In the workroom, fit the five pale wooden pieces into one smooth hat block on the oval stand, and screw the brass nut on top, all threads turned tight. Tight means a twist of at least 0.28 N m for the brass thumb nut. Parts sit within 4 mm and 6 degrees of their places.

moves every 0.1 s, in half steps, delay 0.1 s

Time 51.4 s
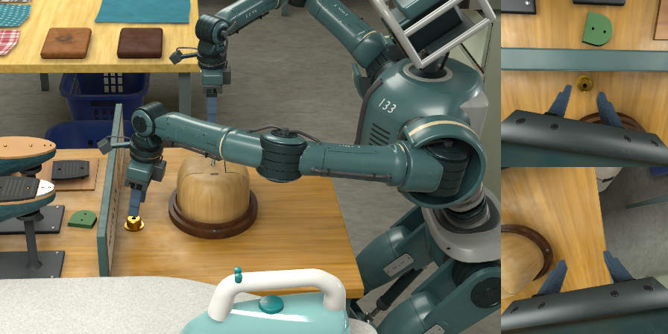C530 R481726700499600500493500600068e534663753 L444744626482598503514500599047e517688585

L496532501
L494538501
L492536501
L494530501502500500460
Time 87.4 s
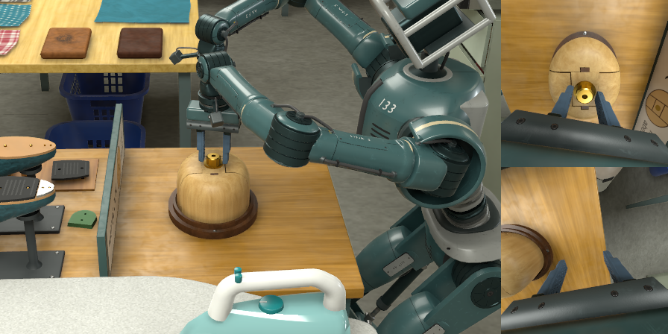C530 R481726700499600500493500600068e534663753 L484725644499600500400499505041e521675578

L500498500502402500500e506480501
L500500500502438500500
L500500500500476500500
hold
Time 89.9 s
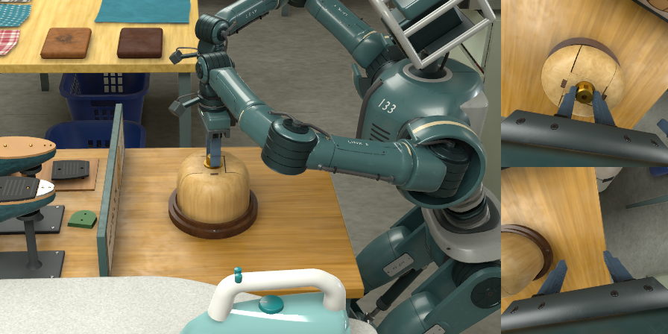C530 R481726700499600500493500600068e534663753 L484725644499600501476499597030e520679578

L502498500500530500500
L502498500500530500500
L502498500500530500500
L502498500500532500500
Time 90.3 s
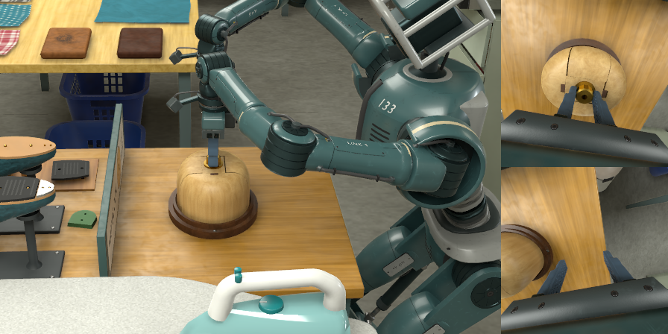C530 R481726700499600500493500600068e534663753 L484725644499600501501499600030e520680578

L502498500498530500500
L500500500500494500500
hold
hold
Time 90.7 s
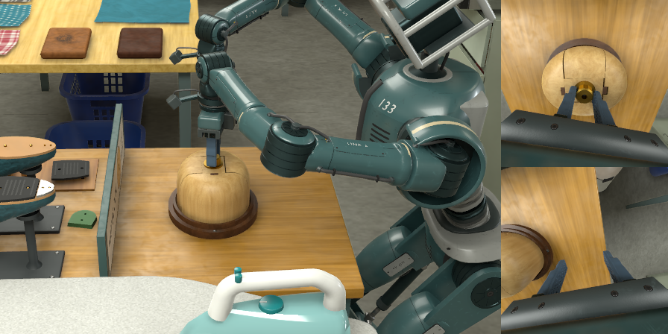C530 R481726700499600500493500600068e534663753 L484725644499600501513500599030e520680578

hold
hold
L500500500500502500500
L500500500500506500500
L500500500500508500500
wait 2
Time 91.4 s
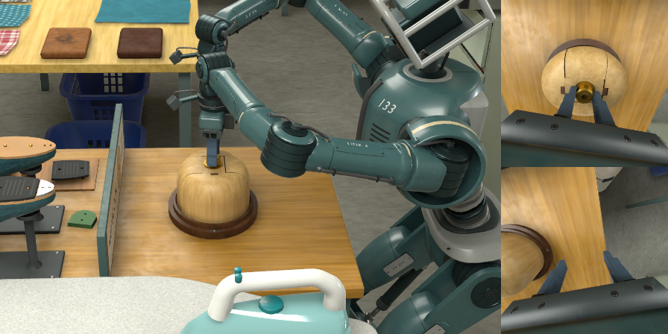C530 R481726700499600500493500600068e534663753 L484725644499600501511500599030e520680578

L500500500500504500520
hold
hold
hold
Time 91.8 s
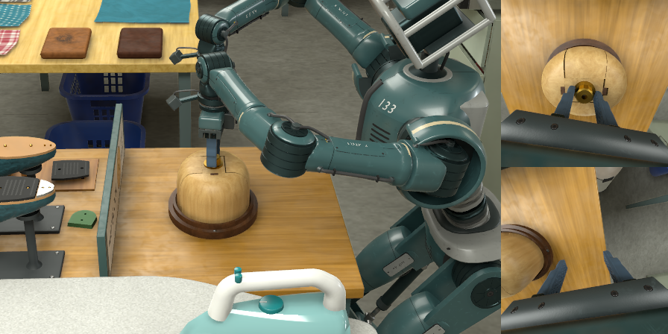C530 R481726700499600500493500600068e534663753 L484725644499600501512500599040e520680578

hold
hold
L500498500500500500520
L500492500
L500484500
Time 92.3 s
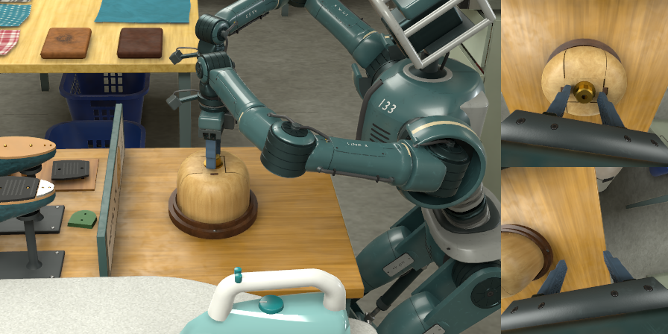C530 R481726700499600500493500600068e534663753 L484725644499600501513500599053e520680578

L502468498
L505456495
L513460480
L525470457
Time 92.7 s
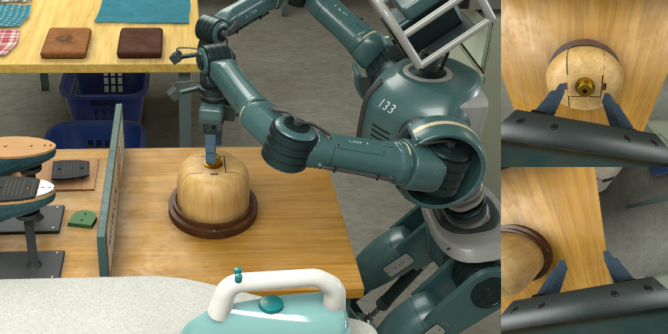C530 R481726700499600500493500600068e534663753 L485720644499600501513500599070e520678578

L540476433
L551480419
L556484409
L556486411
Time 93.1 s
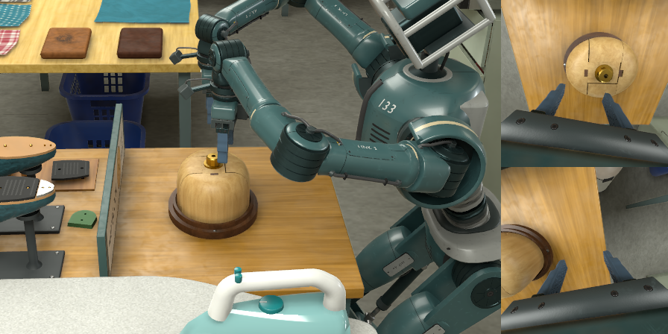C530 R481726700499600500493500600068e534663753 L492713631499600501513499599070e525676565

L547488426e543498430
L535490445e540486447
L521494465e531480468
L513496482e519486483
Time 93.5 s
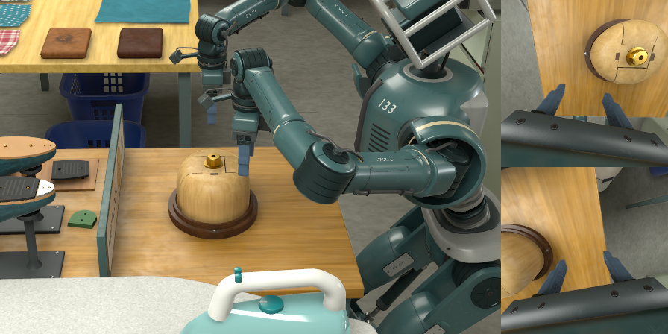C530 R481726700499600500493500600068e534663753 L502711615499600501513499599070e534675549

L505498493e507494495
hold
hold
hold
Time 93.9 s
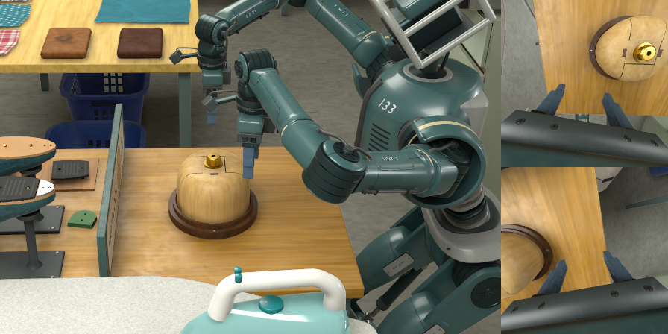C530 R481726700499600500493500600068e534663753 L504710613499600501513500599070e537673547

hold
hold
hold
hold
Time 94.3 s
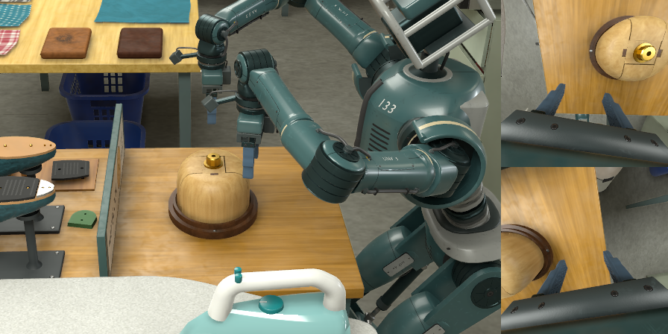C530 R481726700499600500493500600068e534663753 L504710613499600501513500599070e537673547

hold
hold
hold
hold
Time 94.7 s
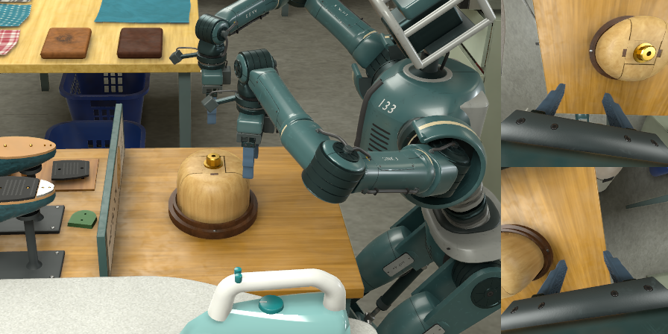C530 R481726700499600500493500600068e534663753 L504710613499600501513500599070e537673547

done
